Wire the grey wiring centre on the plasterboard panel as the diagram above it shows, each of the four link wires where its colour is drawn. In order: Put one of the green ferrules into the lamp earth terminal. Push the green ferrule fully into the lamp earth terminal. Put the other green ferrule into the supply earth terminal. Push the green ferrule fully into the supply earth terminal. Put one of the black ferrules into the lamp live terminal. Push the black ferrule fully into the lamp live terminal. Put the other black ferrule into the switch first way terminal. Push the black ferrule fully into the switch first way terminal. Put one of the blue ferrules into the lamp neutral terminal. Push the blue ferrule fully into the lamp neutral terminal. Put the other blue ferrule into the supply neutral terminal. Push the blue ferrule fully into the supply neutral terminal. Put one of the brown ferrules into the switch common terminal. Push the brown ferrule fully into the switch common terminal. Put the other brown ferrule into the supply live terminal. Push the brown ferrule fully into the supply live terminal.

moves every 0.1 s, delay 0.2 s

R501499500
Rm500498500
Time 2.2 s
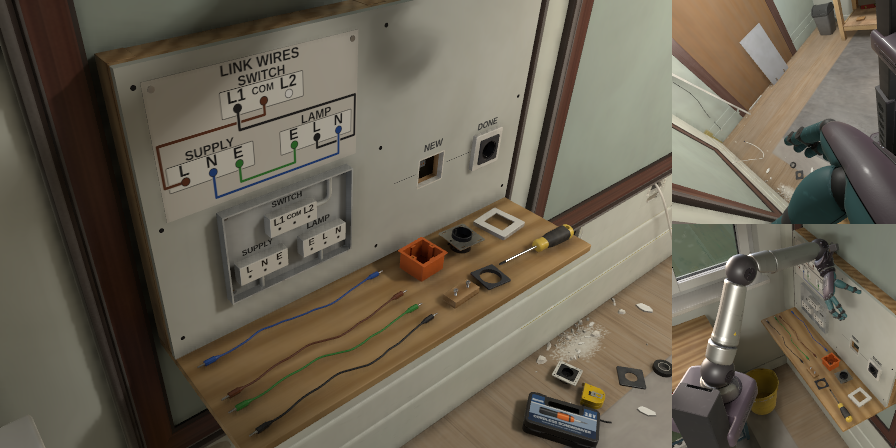C534 R598545512524550583587527458096t515488623i521606624m504606625r487607622l472604602e625496423

Ri498500500m500481499r500489501l500498501
R502500499i496500500m500456485r500458494l502476507
Ri495500500m502445462r502437467l506446496
Rm502459456r503449447l507439468
Ri498500500m502482469r502476456l505461455
Rr501496479l501489465
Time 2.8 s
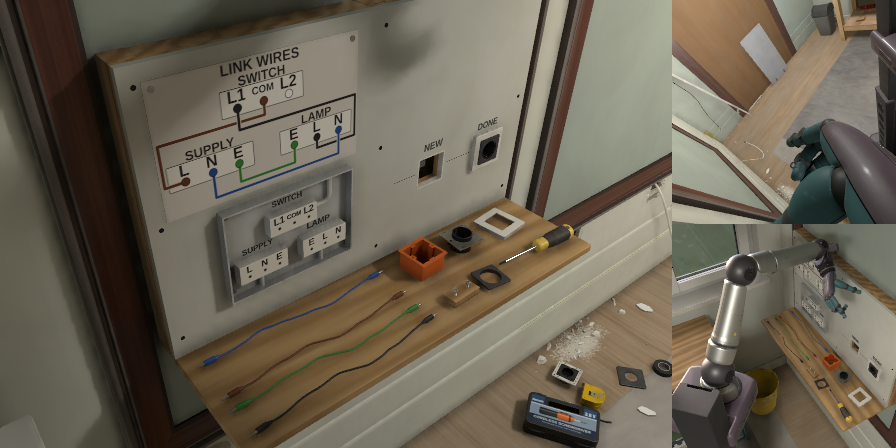C534 R598545512524550583587527458073t515488623i516605624m505548591r489543591l477550598e625496423

Rm500499493l500501483
Rr500500498
R501501500r500501496l501500497
R497506500500497497500
R490516501500492493500r500500498e492506504
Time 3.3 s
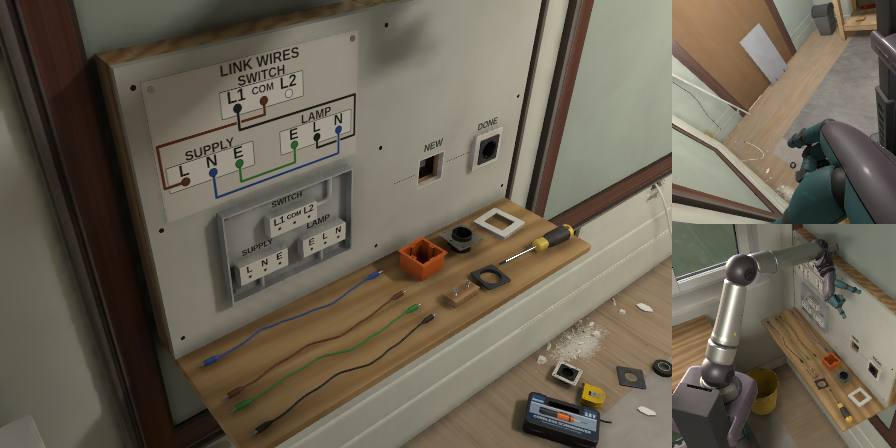C534 R598545512524550583587527458072t515488623i516605624m506544575r490540569l479539560e625496423

R480530501499486487500r500500499e487510506
R470545499499479482500e482514509
R460559496498472478500e477519511
R451574489496465474500e474524512
R442588478494458472500e471529513
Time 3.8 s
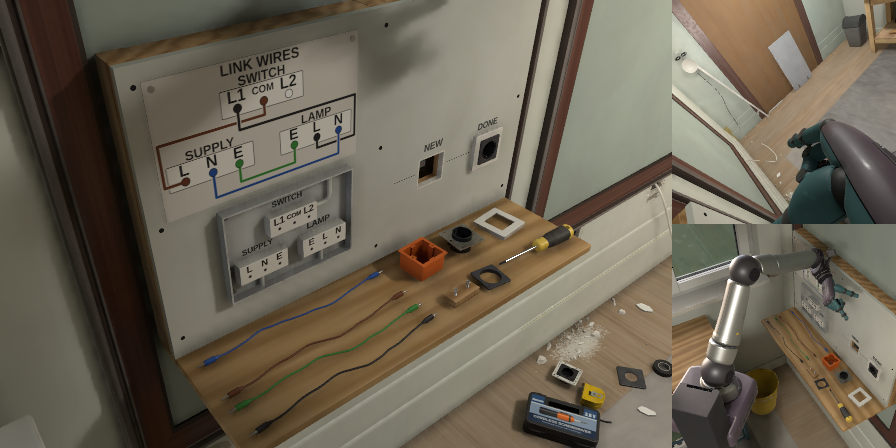C534 R588559512515548587597509478072t515488623i516605624m506544575r490540566l479539560e619500426

R435601464491451472500e469532513
R432611446488446473500e469535513
R434618425484442475500e470538513
R441619404481441477500e472540512
R451615387478441480500e474541511
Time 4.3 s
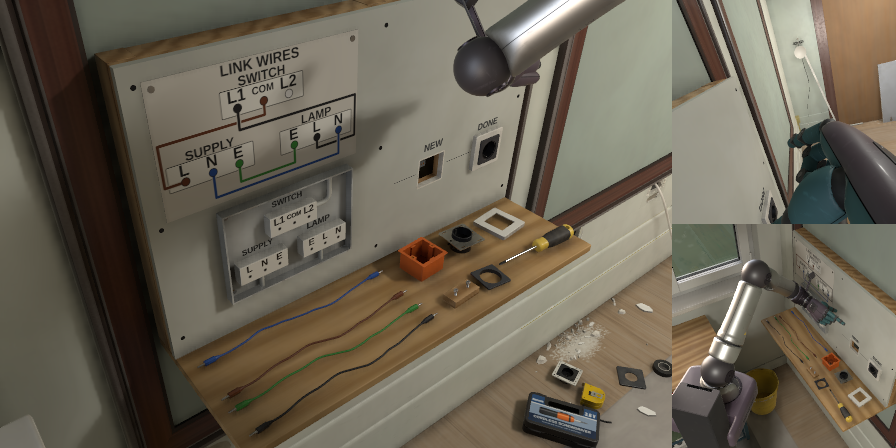C534 R563596499482557580589474538072t515488623i516606624m506544575r490540566l479539560e609511430

R464604375477443484500e477540510
R478589371476448487500e480537509
R491571375477454490500e484533508
R500552388479461493500e488528507
R505535408483469495500e492522506
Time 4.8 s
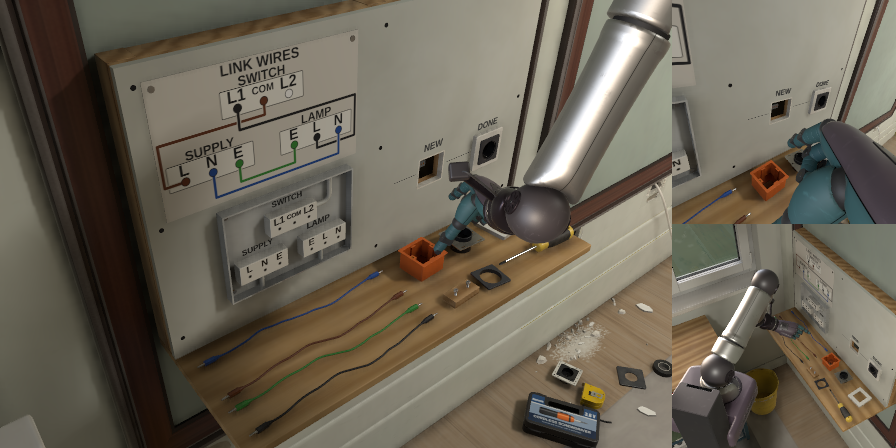C534 R544641450454584530525480595072t515488623i516605624m506544575r490540566l479539560e598528435

R507521435487478497500e495515504
R505511463e497508503
R504504484496494500500
R502501495498498500500
hold
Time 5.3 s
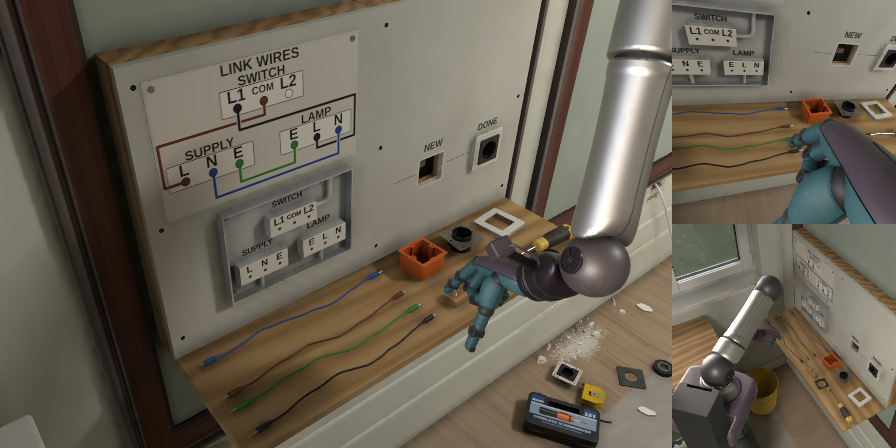C534 R545654417455589496489499599072t515488623i516606624m506544575r490540566l479539560e594537436

hold
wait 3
R502498502
hold
hold
hold
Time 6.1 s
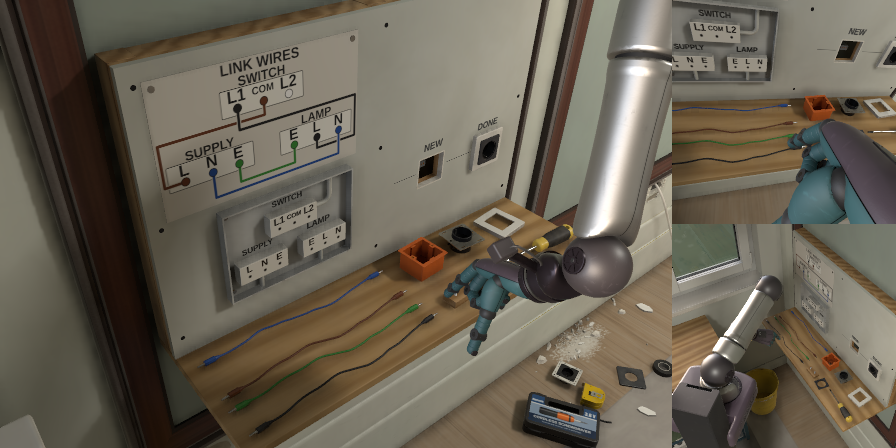C534 R545654417455589494487500599072t515488623i516606624m506544575r490540566l479539560e594536437

hold
B502500500
B510501500
B521502500
B532504500
B541505500
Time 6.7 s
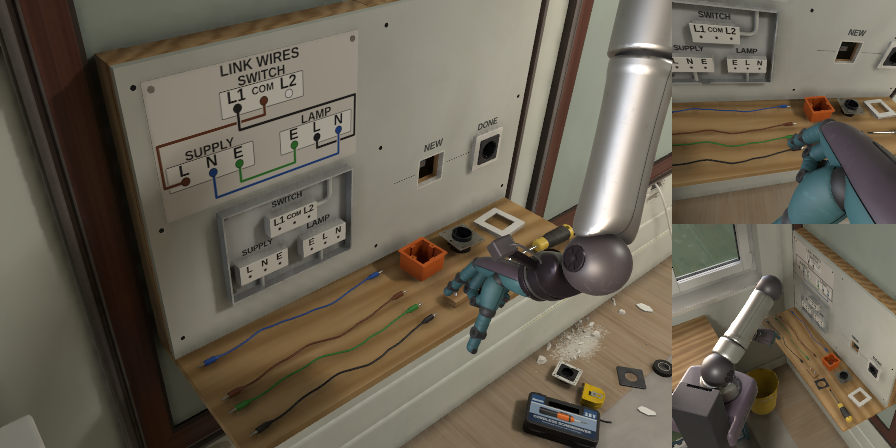C534 R545654417455589494487500599072t515488623i516606624m506544575r490540566l479539560e593536437

B548506499
B554506499
B557506500
B559506500
B558506499
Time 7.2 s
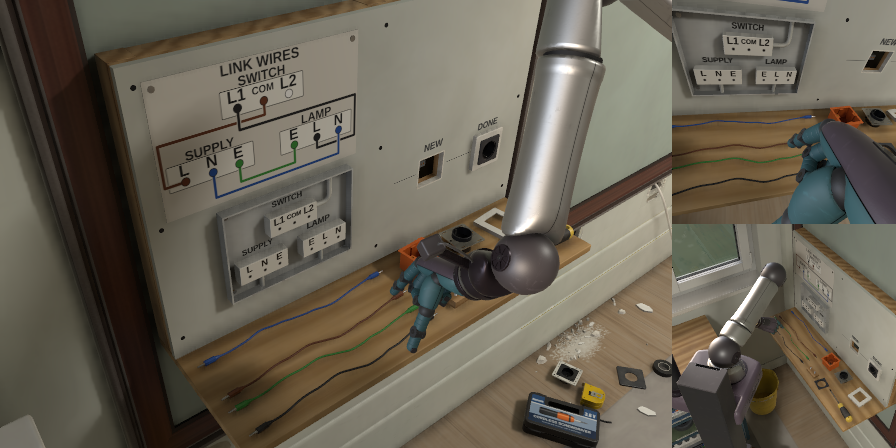C534 R518654418455589494488500599072t515488623i516606624m506544575r490540566l479539560e564536438

B555506499
B549506500
B543505500
B535504500
B525503500
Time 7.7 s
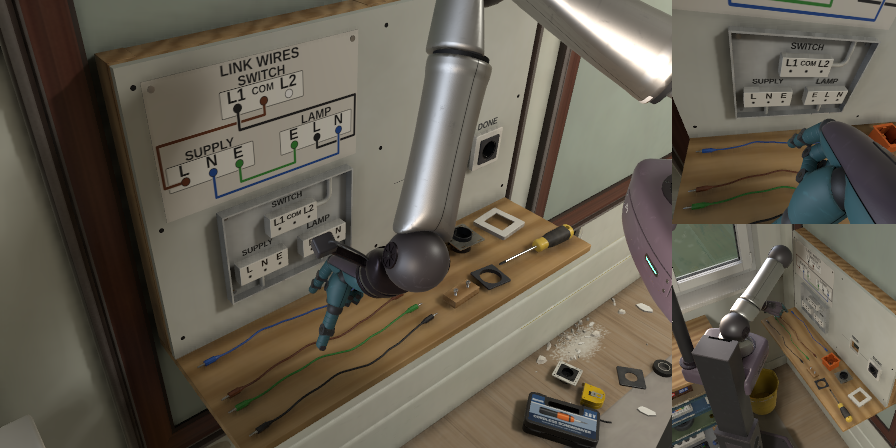C534 R490654419455589494488500599072t515488623i516606624m506544575r490540566l479539560e540536439

B514502500
hold
hold
hold
hold
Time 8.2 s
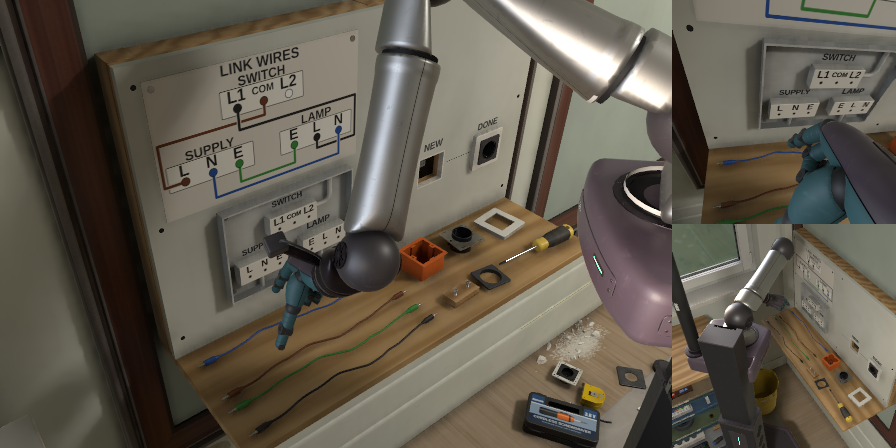C534 R479654419455589494488500599072t515488623i516606624m506544575r490540566l479539560e528536439

hold
hold
hold
hold
R498508500500495501500t500509502i500491502
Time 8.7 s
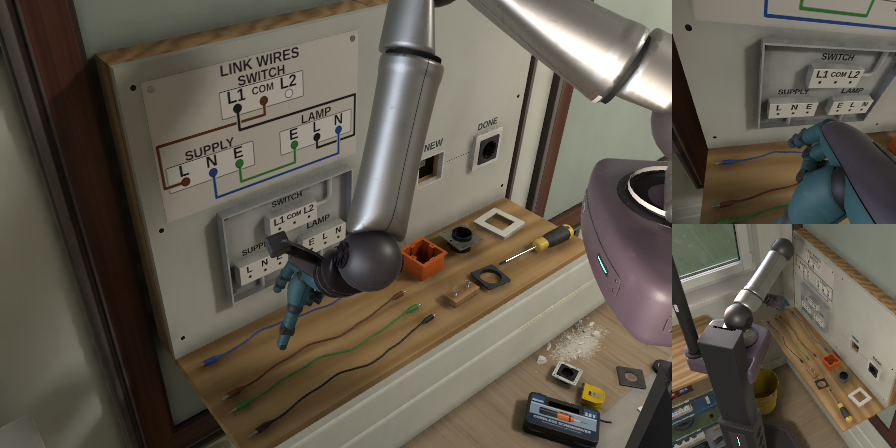C534 R479654419455589494488500599072t515488623i516606624m506544575r490540566l479539560e528536439

R494518499500490501500t500512501i500489501
R491528498499485501500t500512501i500487501
R489532497499482502500t500509498i500489493
R488535498499480502500t500510492i500487486
R488536498499479502500t500512485i500488483
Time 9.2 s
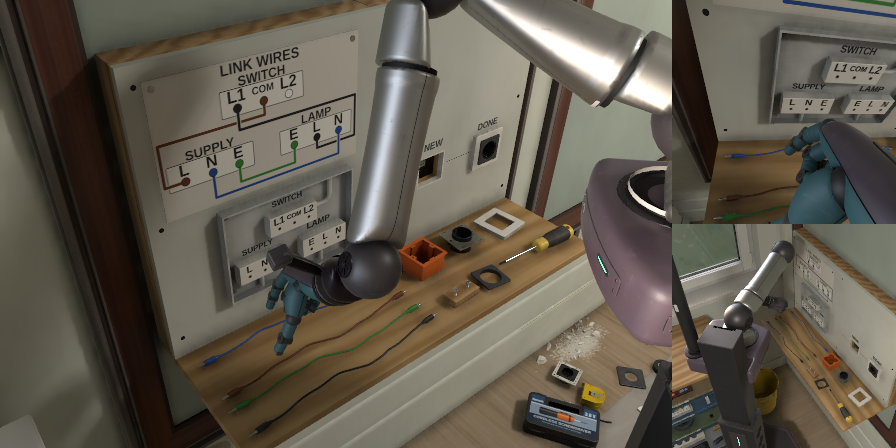C534 R476660419455589489476500597052t515500625i516592625m506544575r490540566l479539560e527540439

R488536498499479502500t501511485i501490489
R488536498499479502500t501511489i501490495
R489532498499482502500t501512495i501490499
R491526498499485502500t501511498i501496500
R495516498t501509497i501494497m500500498r500500498l500500499
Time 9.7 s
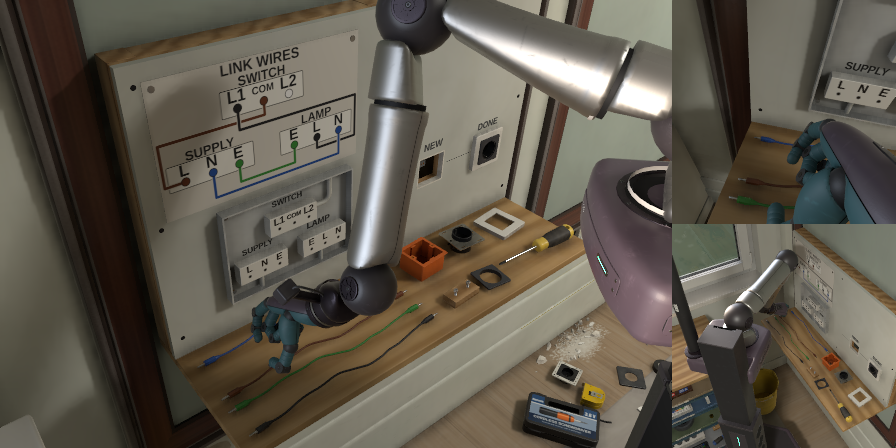C534 R470677417459587474446500584022t516520607i517571608m506544575r490540566l479539560e524554443

R498507499500495501500t500499500i501495500m500500499r500501500
R500502500t500504500r500501500
R501500501t500499501m500500501r500500501
Rt501502500l500500501
Rt501502500i500499500
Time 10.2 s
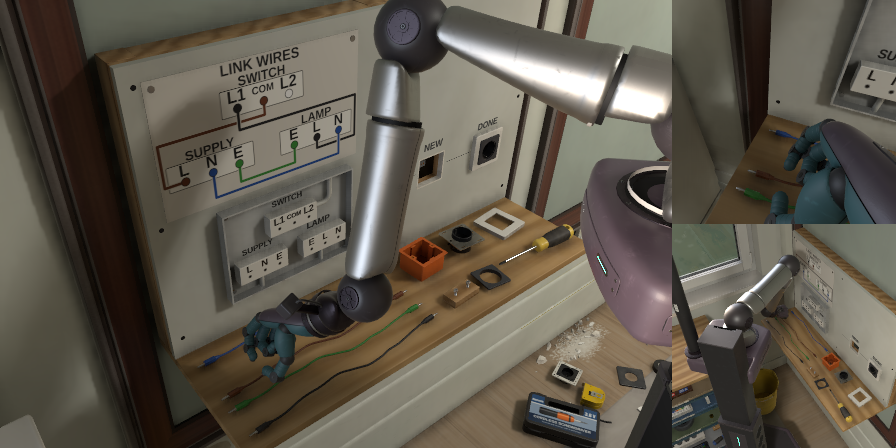C534 R469681416460587470439500580012t517527606i518565608m506543573r490541566l479539559e524558444

R499503498t501511496i502488495m500500498r500500498l500500499
R494510495t500504498i501495498m500500499r500500499l500500499e497512497
R488519490t499499501i499502501m500500501r499500500l501500500e494521492
R484528486500499500500r500500501l500500501
R483532485t500497502
